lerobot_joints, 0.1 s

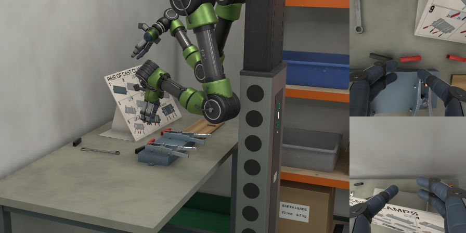R joints 30 15 117 72 -112 84, 563 -306 1109, 59 23 -77, 13 -97 -19, 30, tips 0 -24 146, 12 23 147, -12 23 146. L joints -19 -25 134 42 -82 106, 325 51 928, 22 -15 -97, -5 -99 14, 32, tips 0 25 145, 12 -24 147, -12 -24 147. Torso joints 676. Base. Camera -585 1971 1549, 37 -89 -28, -92 -39 0
{"right_j1.pos": 29.9, "right_j2.pos": 15.0, "right_j3.pos": 117.3, "right_j4.pos": 71.7, "right_j5.pos": -111.7, "right_j6.pos": 84.0, "right_grip.pos": 24, "right_thumb_x.pos": 0.0, "right_thumb_y.pos": -24.2, "right_thumb_z.pos": 145.6, "right_index_x.pos": 11.5, "right_index_y.pos": 22.7, "right_index_z.pos": 146.8, "right_middle_x.pos": -11.5, "right_middle_y.pos": 22.6, "right_middle_z.pos": 146.5, "left_j1.pos": -18.7, "left_j2.pos": -25.4, "left_j3.pos": 133.6, "left_j4.pos": 42.3, "left_j5.pos": -81.8, "left_j6.pos": 105.6, "left_grip.pos": 25, "left_thumb_x.pos": 0.0, "left_thumb_y.pos": 24.6, "left_thumb_z.pos": 145.2, "left_index_x.pos": 11.5, "left_index_y.pos": -23.9, "left_index_z.pos": 147.0, "left_middle_x.pos": -11.5, "left_middle_y.pos": -24.2, "left_middle_z.pos": 146.8, "t1.pos": 675.8, "forward.pos": 0.0, "left.pos": 0.0, "turn_left.pos": 0.0}

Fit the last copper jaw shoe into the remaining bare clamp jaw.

{"right_j1.pos": 36.3, "right_j2.pos": 21.7, "right_j3.pos": 99.1, "right_j4.pos": 75.4, "right_j5.pos": -111.6, "right_j6.pos": 77.0, "right_grip.pos": 24, "right_thumb_x.pos": 0.0, "right_thumb_y.pos": -24.6, "right_thumb_z.pos": 145.5, "right_index_x.pos": 11.5, "right_index_y.pos": 22.8, "right_index_z.pos": 146.7, "right_middle_x.pos": -11.5, "right_middle_y.pos": 22.7, "right_middle_z.pos": 146.4, "left_j1.pos": -18.8, "left_j2.pos": -25.4, "left_j3.pos": 133.7, "left_j4.pos": 42.2, "left_j5.pos": -81.8, "left_j6.pos": 105.6, "left_grip.pos": 26, "left_thumb_x.pos": 0.0, "left_thumb_y.pos": 24.7, "left_thumb_z.pos": 145.2, "left_index_x.pos": 11.5, "left_index_y.pos": -24.3, "left_index_z.pos": 147.0, "left_middle_x.pos": -11.5, "left_middle_y.pos": -24.5, "left_middle_z.pos": 147.3, "t1.pos": 675.8, "forward.pos": 0.0, "left.pos": 0.1, "turn_left.pos": 0.0}
